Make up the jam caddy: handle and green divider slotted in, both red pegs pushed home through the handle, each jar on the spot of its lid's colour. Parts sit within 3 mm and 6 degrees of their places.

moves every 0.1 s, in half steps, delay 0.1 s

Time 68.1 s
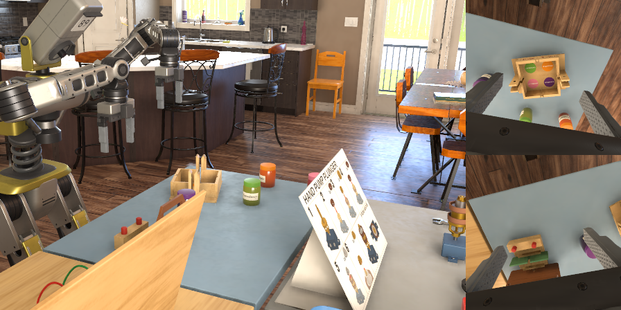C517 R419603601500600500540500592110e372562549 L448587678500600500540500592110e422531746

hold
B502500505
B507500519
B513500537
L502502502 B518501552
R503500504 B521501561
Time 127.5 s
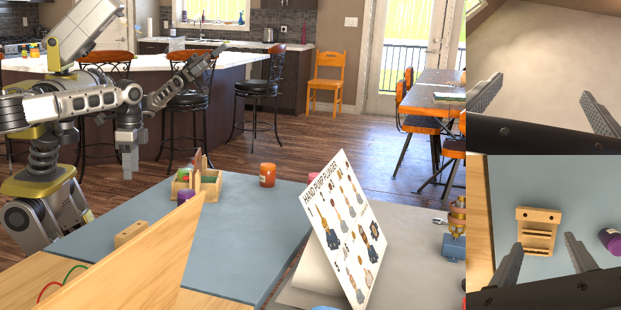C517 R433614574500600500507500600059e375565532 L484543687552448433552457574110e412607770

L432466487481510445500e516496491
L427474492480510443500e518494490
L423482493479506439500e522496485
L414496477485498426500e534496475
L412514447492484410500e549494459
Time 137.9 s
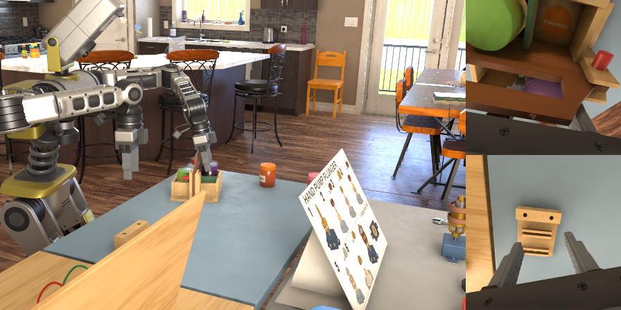C517 R433614574500600500507500600059e375565531 L481642678522597498508500600054e442572744

hold
hold
L498490500
L500476500
L506462501500498498503
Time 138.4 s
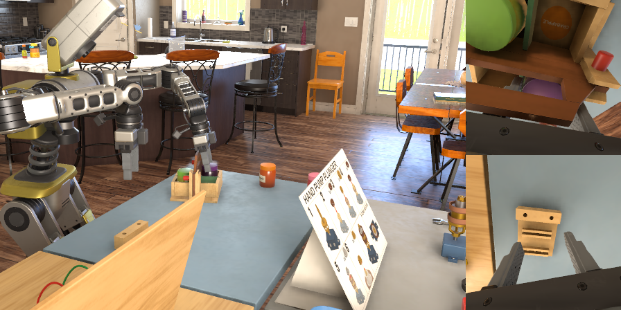C517 R433614574500600500507500600059e375565531 L481641678522597498508500600059e442572744

L517456503
L538462508501496496510
L570480514500494490500
L593492518500490488512
L604496522501490485500
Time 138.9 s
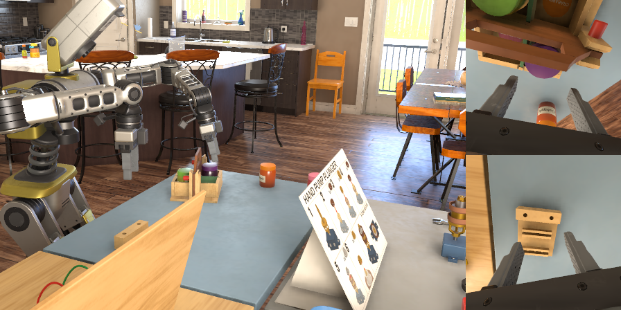C517 R433614574500600500507500600059e375565531 L490632680526596499504500600072e442568743

L608496521501490484500
L611498522501488484500
L609498523501488484500
L604498520501490485500
L587496517500492488500
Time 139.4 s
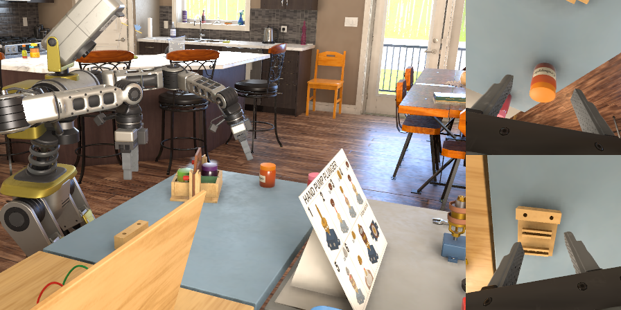C517 R433614574500600500507500600059e375565531 L518631686539592503494499600084e445571734

L562498512500494490500
L536498507500496492500
hold
hold
hold
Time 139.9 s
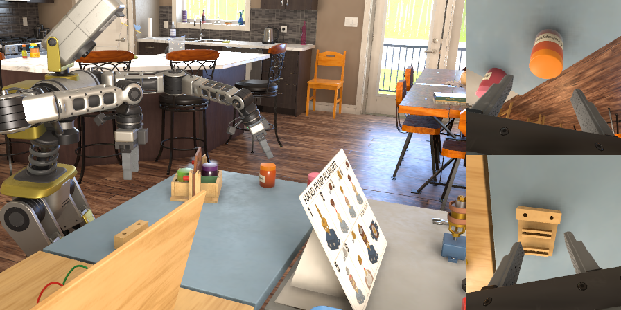C517 R433614574500600500507500600059e375565531 L533631688545589505489500599084e447574724

hold
L502514500
L502530500500500500489
L500544500
L500548502
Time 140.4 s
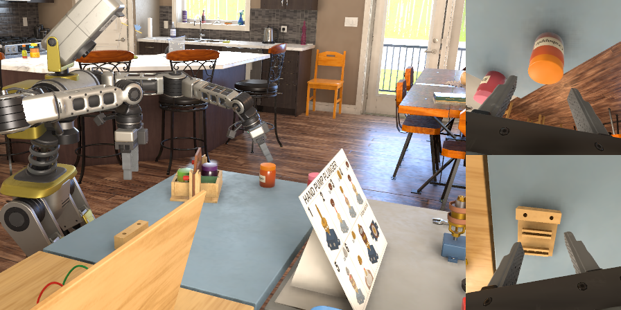C517 R433614574500600500507500600059e375565531 L533635688545589505489500599073e447576724

L500544500
L500530500
L500514500
L500504500
hold
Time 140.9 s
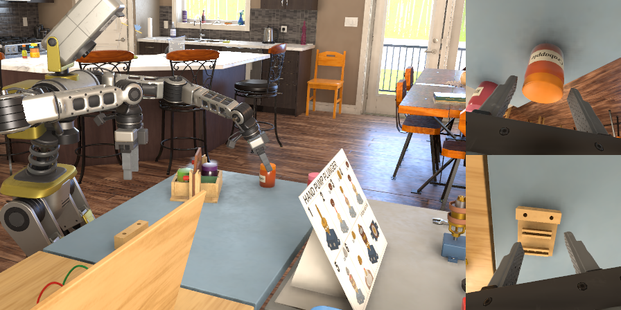C517 R433614574500600500507500600059e375565531 L533643689545589505489500599073e447581723

L500500500500502500492
hold
L498500500500500500500
hold
L500500500
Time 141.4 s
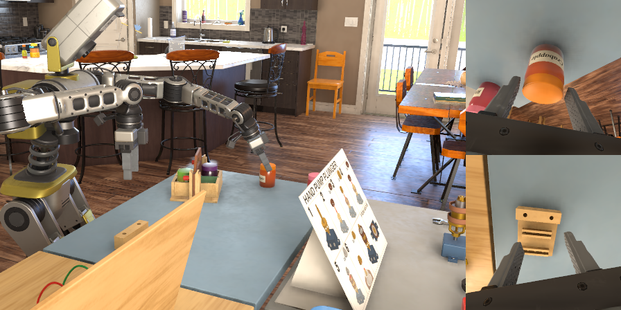C517 R433614574500600500507500600059e375565531 L533643688545589505489500599065e447581723

hold
L500500500500500500475
L500500500
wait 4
L500482500
L496462501
